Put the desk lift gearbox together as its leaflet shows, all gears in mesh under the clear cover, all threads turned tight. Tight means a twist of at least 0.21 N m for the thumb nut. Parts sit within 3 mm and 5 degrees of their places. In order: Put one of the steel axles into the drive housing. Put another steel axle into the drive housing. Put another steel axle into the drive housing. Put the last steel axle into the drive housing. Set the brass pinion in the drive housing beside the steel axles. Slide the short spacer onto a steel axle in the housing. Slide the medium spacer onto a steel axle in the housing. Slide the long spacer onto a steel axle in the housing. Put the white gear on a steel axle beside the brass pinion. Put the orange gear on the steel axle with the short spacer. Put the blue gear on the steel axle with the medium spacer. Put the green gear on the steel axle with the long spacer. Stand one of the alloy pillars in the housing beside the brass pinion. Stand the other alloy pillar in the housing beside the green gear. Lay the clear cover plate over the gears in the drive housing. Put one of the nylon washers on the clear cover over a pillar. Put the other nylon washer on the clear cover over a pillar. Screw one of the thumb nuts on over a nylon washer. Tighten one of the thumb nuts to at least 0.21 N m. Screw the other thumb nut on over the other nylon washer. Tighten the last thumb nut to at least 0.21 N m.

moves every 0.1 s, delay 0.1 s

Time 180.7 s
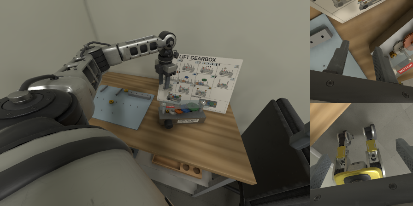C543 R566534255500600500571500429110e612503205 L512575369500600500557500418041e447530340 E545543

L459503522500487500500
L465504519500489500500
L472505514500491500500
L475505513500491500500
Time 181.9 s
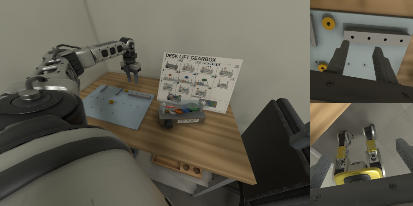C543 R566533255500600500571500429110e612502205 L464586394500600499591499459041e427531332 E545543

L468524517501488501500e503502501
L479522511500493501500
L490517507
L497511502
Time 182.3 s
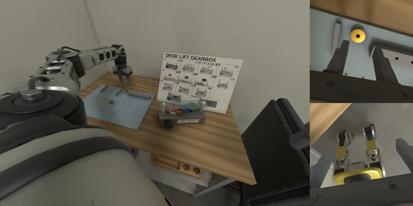C543 R566534255500600500571500429110e612503205 L450596401500600499597500475041e429532333 E545543

L499504500501500500500
hold
hold
L500506500500499500500
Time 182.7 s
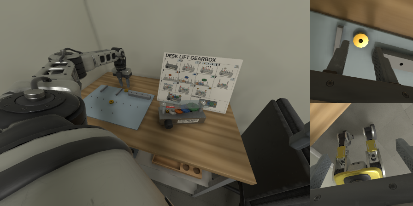C543 R566534255500600500571500429110e612503205 L449598401500600500597500475041e429533333 E545543

L499513500500498500500
L499518500500498500500
L500520500500498500500
L500518500
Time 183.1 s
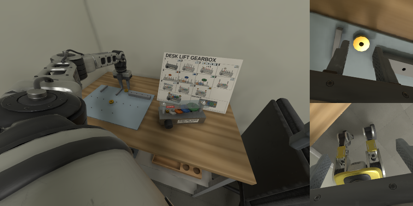C543 R566534255500600500571500429110e612503205 L449603401500600500597500477041e430534333 E545543

L501513500
L500507500
hold
hold
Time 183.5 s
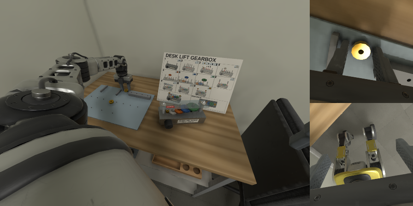C543 R566534255500600500571500429110e612503205 L449609401500600500598500478041e431536334 E545543

L500500500500500500460
hold
hold
hold
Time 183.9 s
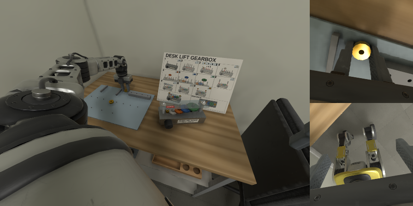C543 R566534255500600500571500429110e612503205 L449609401500600500598500478027e431536334 E545543

hold
hold
L500492500
L501484499
L503477497
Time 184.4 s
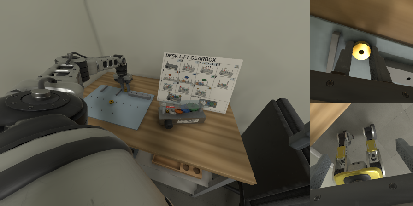C543 R566534255500600500571500429110e612503205 L449607401500600500598500478027e431536334 E545543

L507474493500498500500
L517474483500490500500
L527477474499481500500
L533480468499477500500
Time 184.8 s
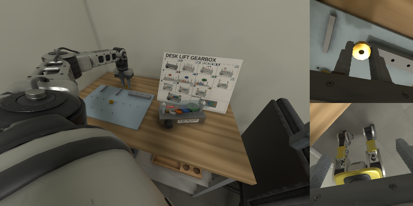C543 R566534255500600500571500429110e612503205 L455596396500600501599500488027e426532331 E545543

L535482466499475500500
L536483465500474500500
L536483465499474500500
L536483465499475499500
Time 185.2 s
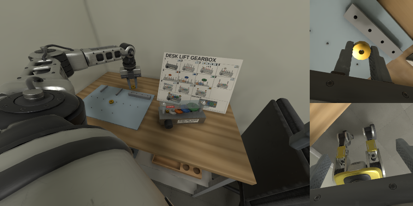C543 R566534255500600500571500429110e612503205 L470588382500600501597500525027e421529328 E545543

L537484465499475499500
L537484464499475500500
L537484464499474500500
L537484465500474500500e514499510
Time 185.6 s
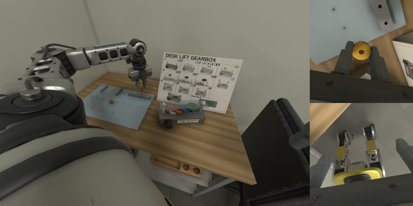C543 R566534255500600500571500429110e612503205 L485581367500600500581500559027e422529329 E545543

L536484465499475500500e518498511
L536485465499475500500e521500512
L536488465499475500500e525501513
L535492466500478500500
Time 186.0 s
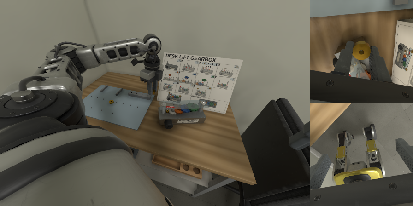C543 R566534255500600500571500429110e612502205 L501575351500600500554500584027e430529334 E545543

L532497470500483500500
L522505479500490500500
L511511489
L503509496
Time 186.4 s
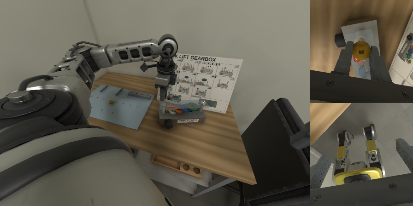C543 R566533255500600500571500429110e612502205 L512574340499600501535500594027e441530338 E545543

hold
L500501500
hold
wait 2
L500503500
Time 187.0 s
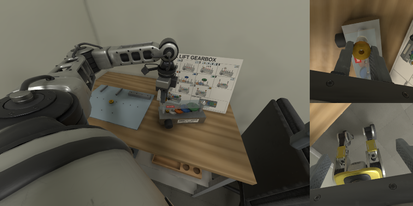C543 R566533255500600500571500429110e612502205 L513576340500600500535500594027e441530339 E545543

L500507501
L500509501
L500507500
L500507500
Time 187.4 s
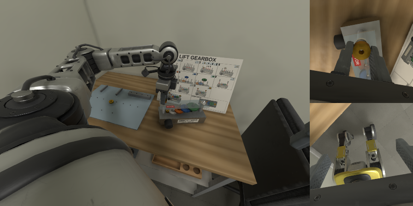C543 R566533255500600500571500429110e612502205 L513579340500600500535500594027e441531338 E545543

L500507500
hold
L500501500
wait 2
L500501500500522500500
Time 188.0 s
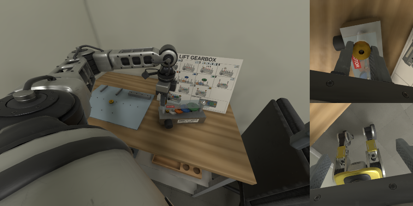C543 R566533255500600500571500429110e612502205 L513581340500600500535500594027e441532338 E545543

L500501500500545500500
L500501500500555500500
L500501500500556500500
L500501500500556500500e499497500
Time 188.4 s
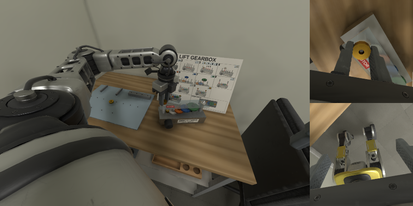C543 R566533255500600500571500429110e612502205 L513581340500600500577500564027e441532338 E545543

L500501500499556500500
L500501500499555500500
L500501500500555500500
L500501500500555500500
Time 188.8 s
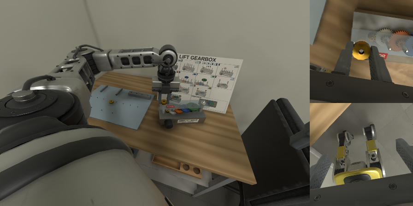C543 R566533255500600500571500429110e612502205 L513581340500600500599500487027e441532338 E545543

L500501500500555500500
L500501500500556500500
L500501500500556500500e499497500
L500501500500555500500
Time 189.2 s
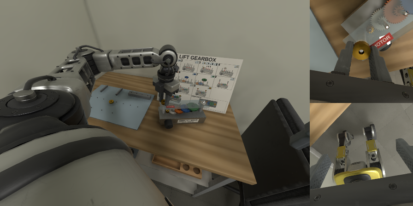C543 R566533255500600500571500429110e612502205 L513581340500600500558500418027e441532338 E545543

L500501500500555500500
L500501500499555500500
L500501500499555500500
L501501500500556500500
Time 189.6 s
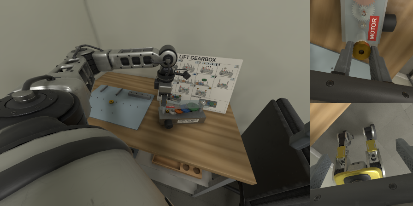C543 R566534255500600500571500429110e612502205 L513581340500600500480500402027e441532338 E545543

L501501500500556500500
L500501500500555500500e499497500
L500501500500555500500
L500501500500555500500
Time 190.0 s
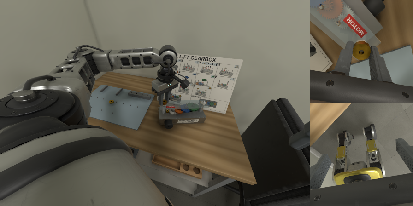C543 R566533255500600500571500429110e612502205 L513581340500600500414500448027e441531338 E545543

L500501500500555500500
L500501500500555500500
L500501500500555500500
L500501500500556500500
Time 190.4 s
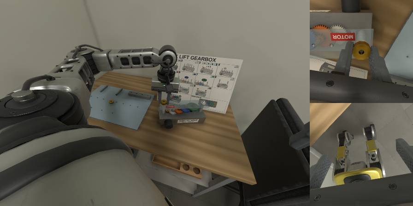C543 R566534255500600500571500429110e612503205 L513581340500600500404500527027e441531338 E545543

L500501500500556500500e499498500
L500501500500555500500
L500501500500551500511
L500501500500532500500
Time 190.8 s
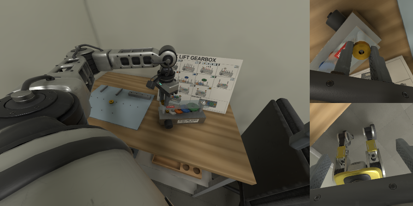C543 R566534255500600500571500429110e612503205 L513582340500600500455500589027e441531338 E545543

L500501500500512500500
hold
L500500500500496500500
L500499500500477500500
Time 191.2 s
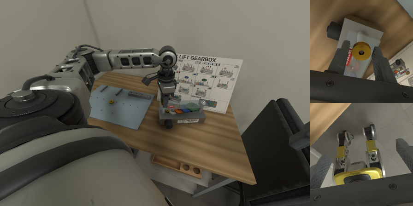C543 R566534255500600500571500429110e612503205 L513582340500600500482500598038e441531338 E545543

L500498500500458500500
L500498500500449500500
L500499500500447500500e499498500
L500500500500446500500
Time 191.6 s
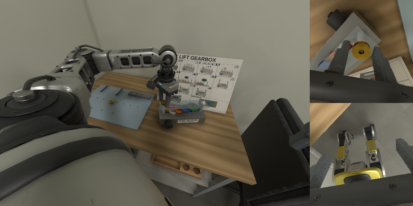C543 R566534255500600500571500429110e612503205 L513581340500600500436500577038e441532338 E545543

L500500500500446500500
L500500500500446500500
L500500500500447500500
L500500500500447500500e499499500
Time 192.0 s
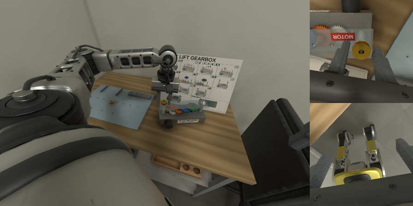C543 R566534255500600500571500429110e612503205 L513581340500600500400500507038e441532338 E545543

L500500500500446500500
L500500500500446500500
L500501500500446500500
L500500500500447500500
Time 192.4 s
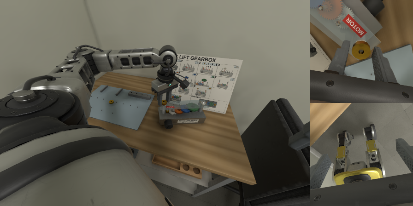C543 R566534255500600500571500429110e612503205 L513582340500600500425500434038e441532338 E545543

L500500500500447500500e499498500
L500500500500446500500
L500500501500446500500
L500500500500446500500
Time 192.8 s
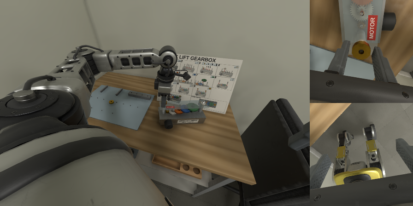C543 R566534255500600500571500429110e612503205 L513582340500600500495500400038e441532338 E545543

L501500500500447500500
L500500500500447500500
L500500500500446500500e499498500
L500500500500446500500
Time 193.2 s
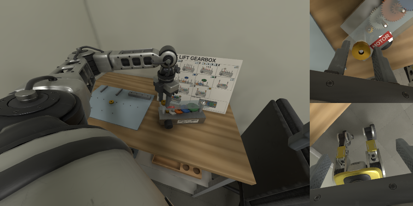C543 R566534255500600500571500429110e612503205 L513582340500600500568500427038e441533338 E545543

L500500500500447500500
L500500500500447500500
L500500500500446500500
L500500500500446500500
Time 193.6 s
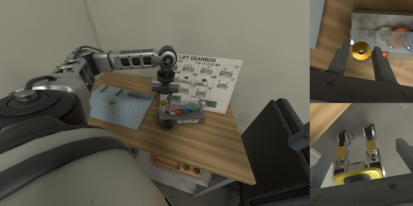C543 R566534255500600500571500429110e612503205 L513582340500600500600500497038e441532338 E545543

L500500500500447501500e502498501
L500500500500447500500
L500500500500450500500
L500500500500468500500
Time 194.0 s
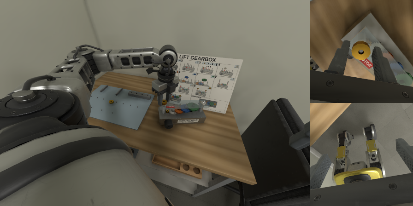C543 R566533255500600500571500429110e612502205 L513581340500600500572500570038e441532338 E545543

L500500500500488500500
hold
L500500500500500500481
hold
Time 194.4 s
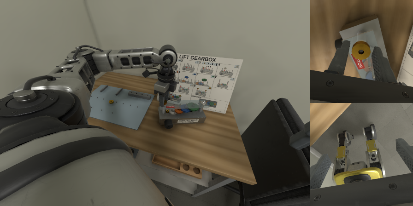C543 R566533255500600500571500429110e612502205 L513581340500600500549500587038e441532338 E545543

hold
hold
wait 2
L500500500500523500500
L500500500500545500500
